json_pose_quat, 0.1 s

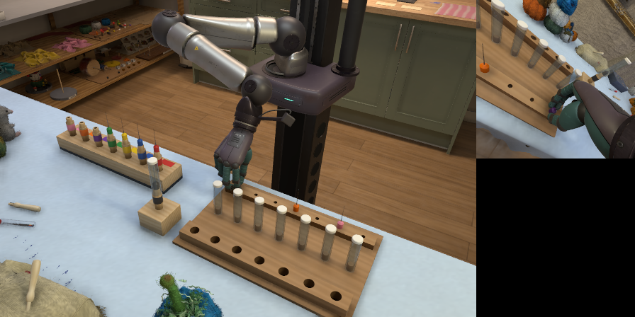R 470 151 37, 0 0 -100, 99 16 0, 11, tips 15 33 124, 24 57 126, 7 61 125, -10 40 66, -21 39 60. Base. Camera 1062 639 666, -63 -52 -58, -64 77 1
{"arm": {"position": [0.470, 0.151, 0.037], "rotation": [0.001, 0.647, 0.763, 0.000], "gripper": 0.011, "thumb": [0.015, 0.033, 0.124], "index": [0.024, 0.057, 0.126], "middle": [0.007, 0.061, 0.125], "ring": [-0.010, 0.040, 0.066], "little": [-0.021, 0.039, 0.060]}, "base": [0.000, 0.000, 0.000]}

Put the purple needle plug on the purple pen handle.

{"arm": {"position": [0.470, 0.152, 0.040], "rotation": [0.000, 0.646, 0.763, 0.001], "gripper": 0.002, "thumb": [0.015, 0.038, 0.124], "index": [0.024, 0.051, 0.126], "middle": [0.007, 0.056, 0.125], "little": [-0.022, 0.039, 0.059]}}
